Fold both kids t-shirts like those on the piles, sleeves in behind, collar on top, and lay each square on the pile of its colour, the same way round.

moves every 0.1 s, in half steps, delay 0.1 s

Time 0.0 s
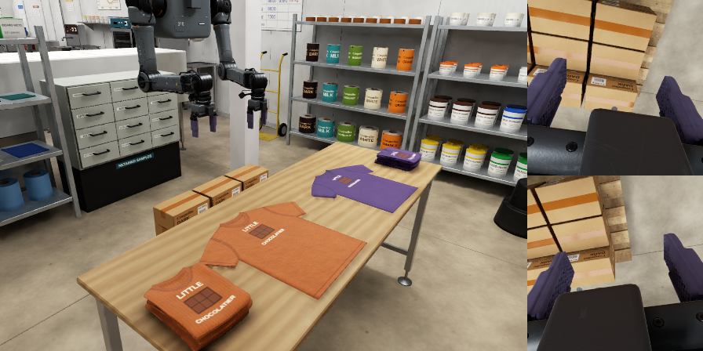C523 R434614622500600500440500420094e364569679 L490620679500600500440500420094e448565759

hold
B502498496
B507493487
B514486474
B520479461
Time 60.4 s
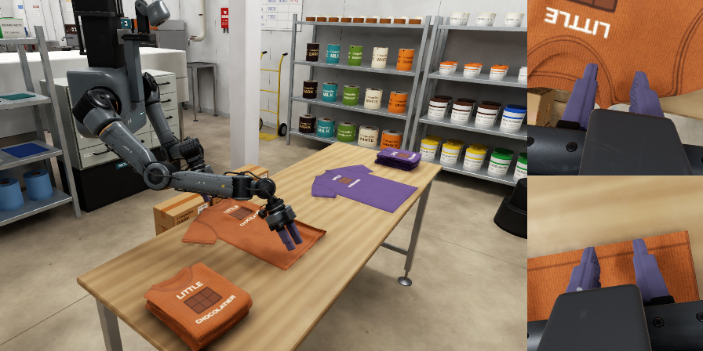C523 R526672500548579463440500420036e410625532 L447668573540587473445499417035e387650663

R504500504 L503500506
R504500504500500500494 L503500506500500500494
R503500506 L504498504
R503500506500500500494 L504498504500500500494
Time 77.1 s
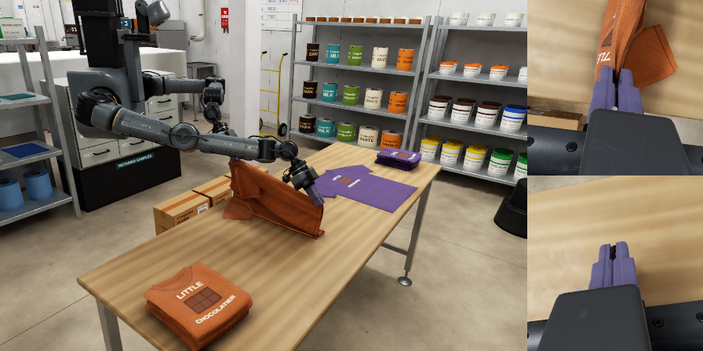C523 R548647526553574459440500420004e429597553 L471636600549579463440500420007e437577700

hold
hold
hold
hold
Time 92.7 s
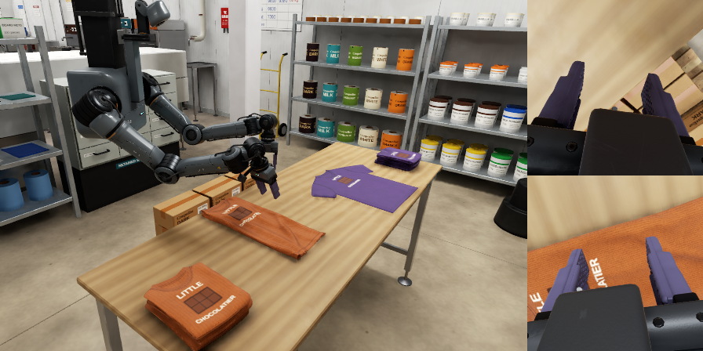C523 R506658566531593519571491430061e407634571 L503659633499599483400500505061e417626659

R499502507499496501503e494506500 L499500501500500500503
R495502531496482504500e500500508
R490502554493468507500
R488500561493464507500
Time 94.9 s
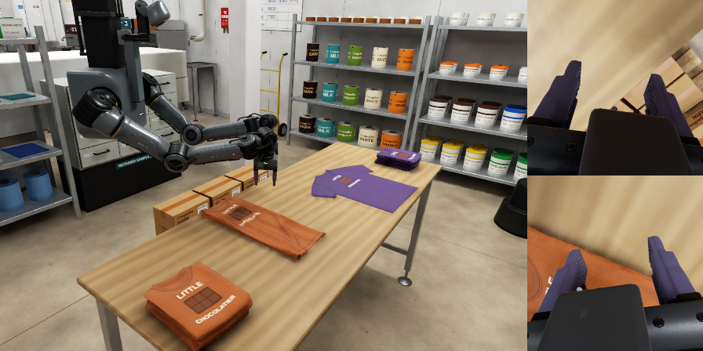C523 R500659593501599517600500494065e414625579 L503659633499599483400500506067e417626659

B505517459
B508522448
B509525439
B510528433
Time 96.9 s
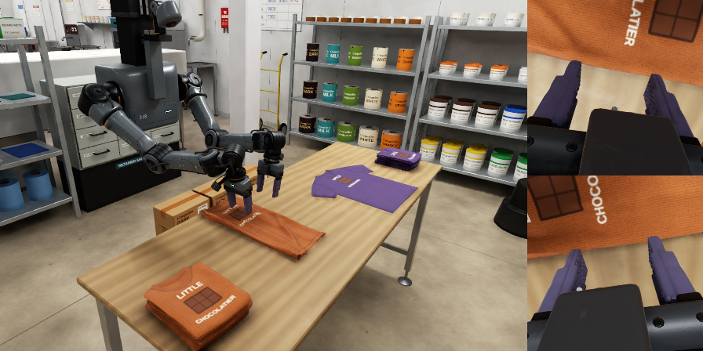C523 R478660538510599514580500440065e398625575 L502660570490599486420500560067e446626640

R511538500 L504538490
R514542500 L505542489
R516542498 L505544489
R514542497 L507542490
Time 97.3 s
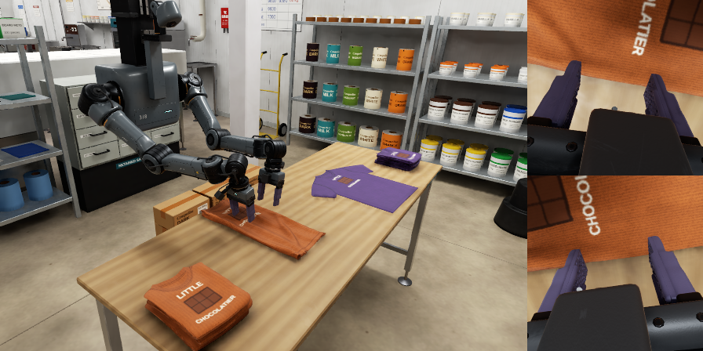C523 R481669538510599514580500440065e397625572 L504669568490599487420500560067e447625640

R513538498 L507540490
R510534501 L506534491
R508526500 L504526493
R506516500 L501514496
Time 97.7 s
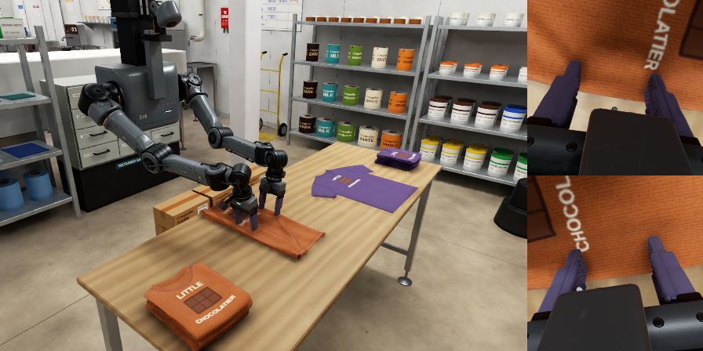C523 R484677538510599514580500440065e398623569 L505677565490599487420500560067e450623640

L501504499
hold
hold
R500504500 L500504500
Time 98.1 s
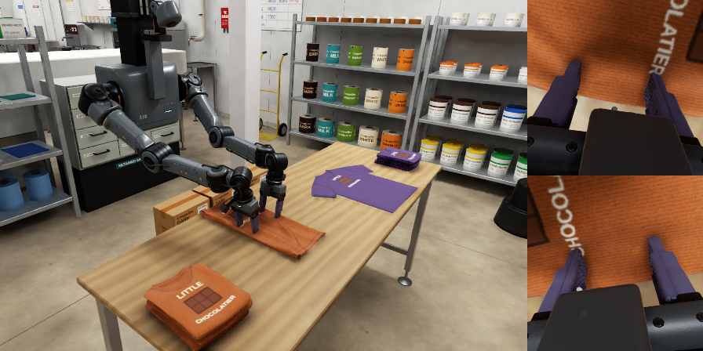C523 R484679538510599514580500440065e398622569 L505679565490599486420500560067e450623640

R500508500 L500508500
R500508500 L499510501
R500508500 L500508500
hold
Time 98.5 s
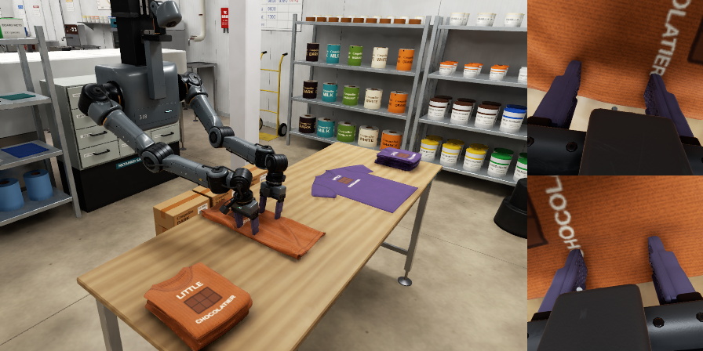C523 R485681538510599514580500439065e398622568 L505681565490599486420500560067e451623640

hold
hold
R499504501500500500492 L497506500499500501492
hold
L499504501500500500500
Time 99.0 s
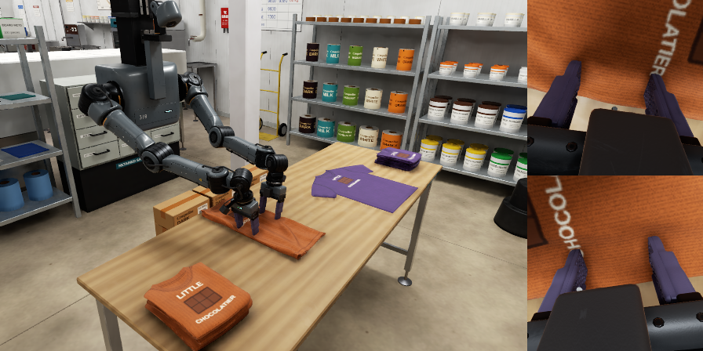C523 R485681538510599513580500439065e398622568 L505681565490598486420500560066e451622640

hold
hold
hold
R499506501500500500493 L497506500500500500492
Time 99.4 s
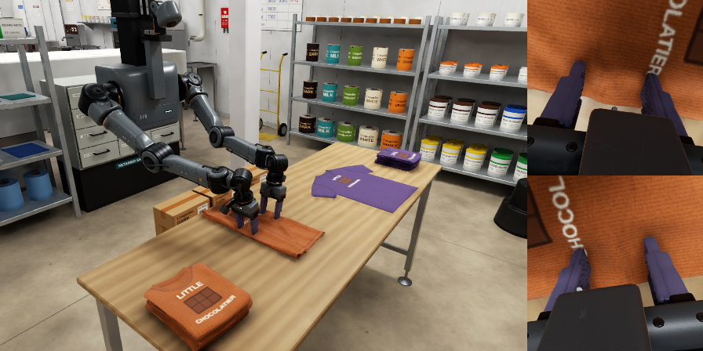C523 R485681538510599513580500439057e398622568 L505681565490599486420500560059e451623640

hold
hold
L497506503
R497504503500500500492 L497506503500500500493
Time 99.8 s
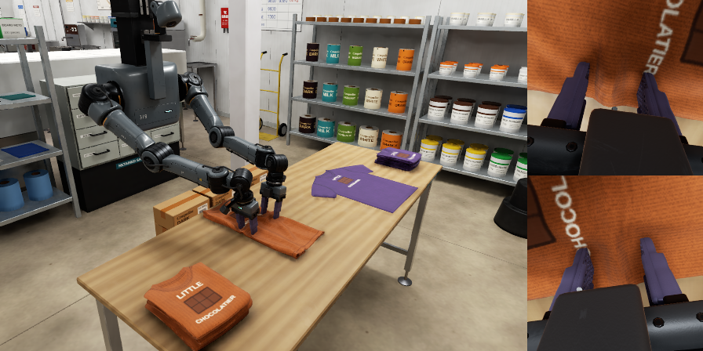C523 R485681537510599513580500439050e398622568 L505681565490599486420500560051e451622640

hold
hold
hold
R497506503501500501493 L496506501500500503492
hold
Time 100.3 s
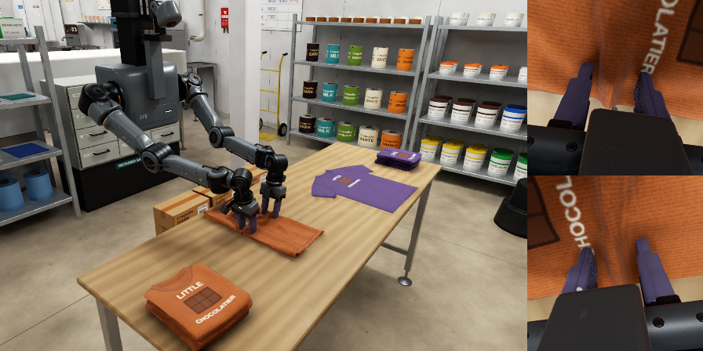C523 R485681538511599513579500439042e398622568 L505681565490599486420501560044e450623640

L499506501500500500500
hold
R497504503501500499492 L496506501500500500492
hold
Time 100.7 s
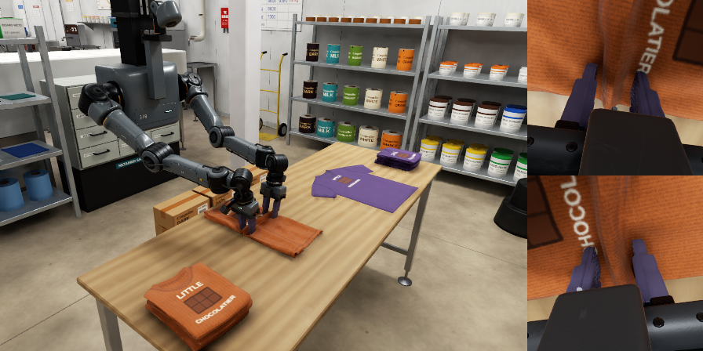C523 R485681538510599513579500439036e398621568 L505681565490599486420500560037e451622640

R497506503
hold
R497506503500500500493 L497506503500500500493
hold
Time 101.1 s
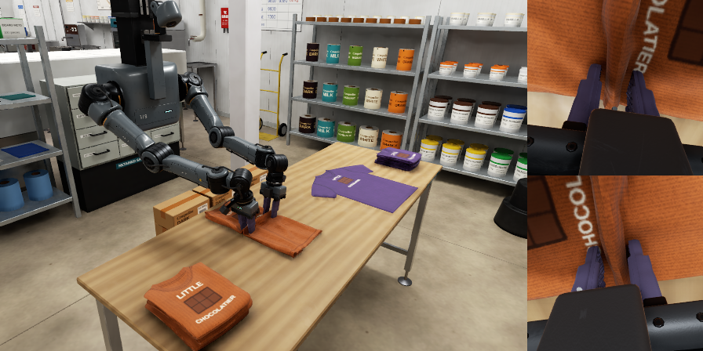C523 R485681538511598514579500439022e398622568 L505681565490599486420501560023e451623640

hold
hold
R497506503501500501492 L496506501501500501492
hold
hold
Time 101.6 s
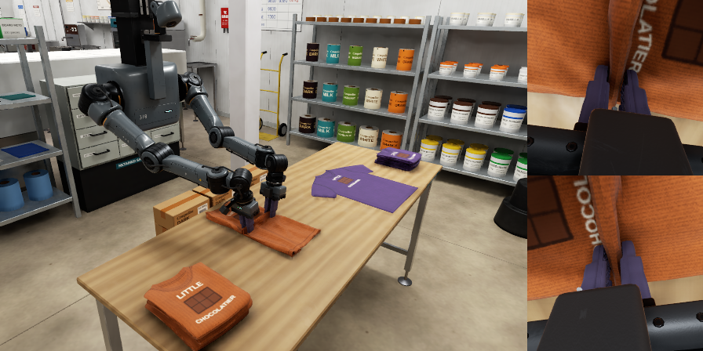C523 R485681538511598514579500439015e398622568 L505681565490599486420500560015e451623640

hold
R497506503500498500494 L499506501499500501493
hold
R497506503500500500500
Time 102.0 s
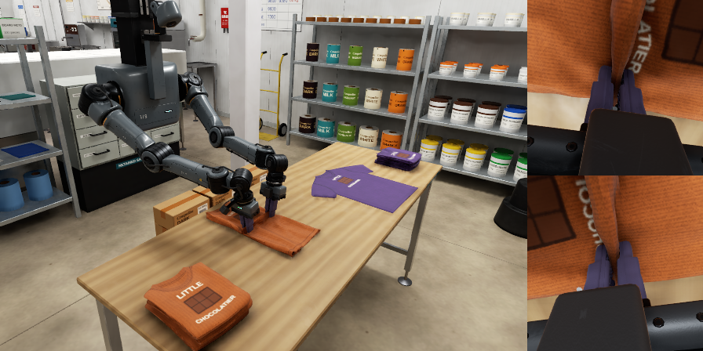C523 R485681538511598514580500440010e398622568 L505681565490598486420500560009e451622640

hold
R497506503500500500495
R497506503500500500495
hold
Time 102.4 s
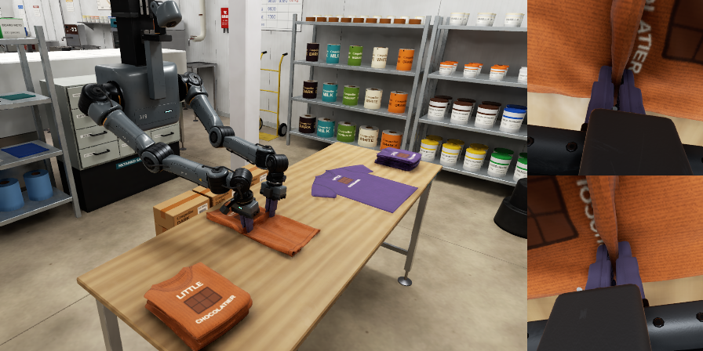C523 R485681538511598514580499440009e398622568 L505681565490598486420500560009e451622640

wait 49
R497500500 L497500503
R497494500 L497492503500500500500
R499488501 L497486500499500499500
R501482501499500499500 L499482499
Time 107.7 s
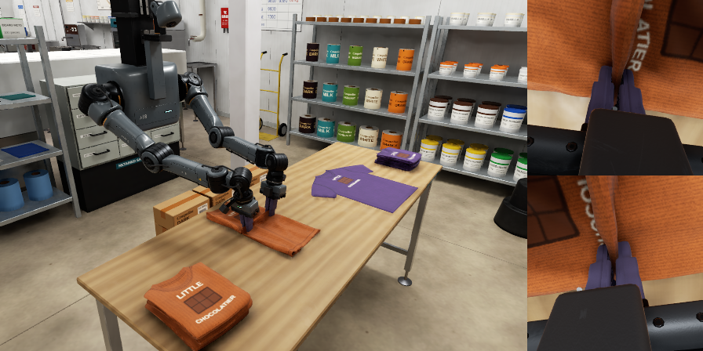C523 R484680538511598514580500440008e398622568 L505679565490598486420500560009e450623640

R500478500 L501480499
R500478500499500499500 L503478500500500497500
R501476499497500494500 L500476500497500494500
R500474500494500492500 L497474500494500492500
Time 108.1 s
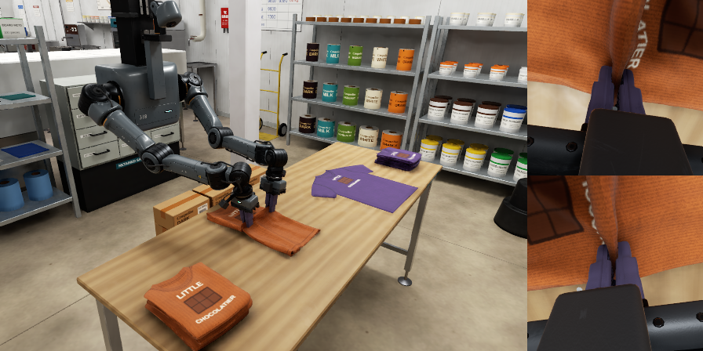C523 R485675538512598512580497440008e398623570 L505675565492599485420503560009e450624640

R497472503493500490500 L499472501493500490500
R499468501493500490500 L499470501493500490500
R499466501494500492500 L499464501493500490500
R500462500494500492500 L499462501494500492500
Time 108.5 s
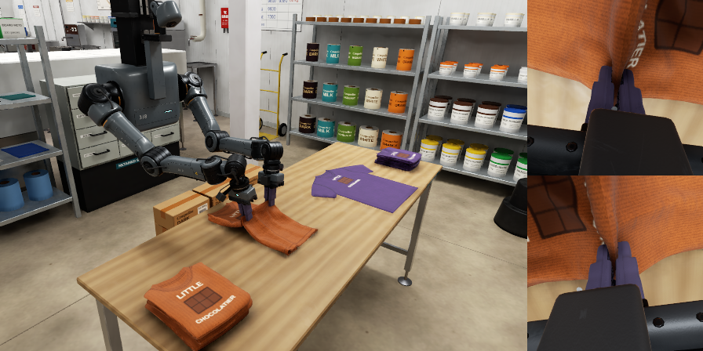C523 R484668538520598507579488440008e395628573 L505668565499598479421512560009e446629642

R497462500493500490500 L499462501493500493500
R497460500493500490500 L499462501491500492500
R497462503491500492500 L499460501493500490500
R499460501491500492500 L496460501493500490500
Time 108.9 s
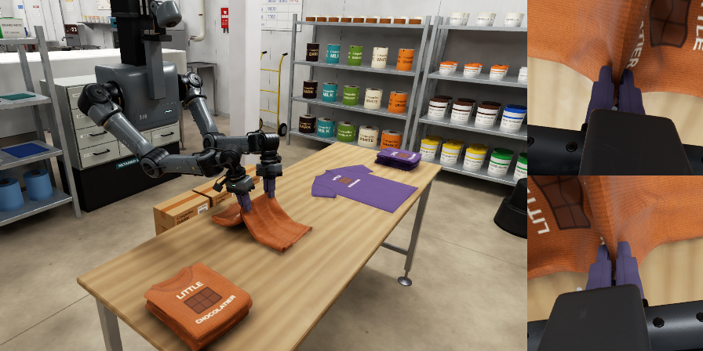C523 R484659538527596502578479441008e394631577 L505659566505596474422521559009e443632643

R499458501493500490500 L499458501493500490500
R497458503494500492500 L499460501494500492500
R497460503494500492500 L497460503494500492500
R499460501493500490500 L497460503493500490500
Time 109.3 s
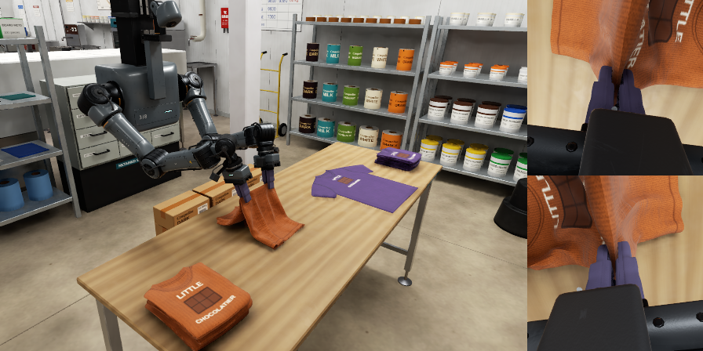C523 R483650539533594496576471442008e393632579 L504650566512594469424529558009e441633644

R497460500493500490500 L499460501493500490500
R497462500493500490500 L499462501493500490500
R499464501491500489500 L499462501493500490500
R497462503491500489500 L499462501491500489500
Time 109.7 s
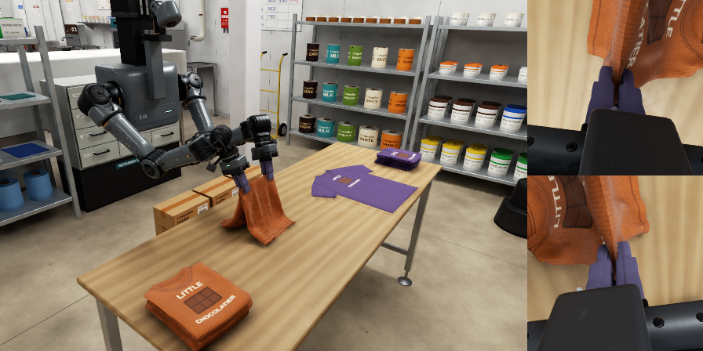C523 R483641539540591491573462444008e393633581 L504641566520591463426538556009e440635644

R496460501491500489500 L497462503491500489500
R499460501491498489500 L497460503491500489500
R499462501493498487500 L499460501490500487500
R499460501491500486500 L499460501490500487500
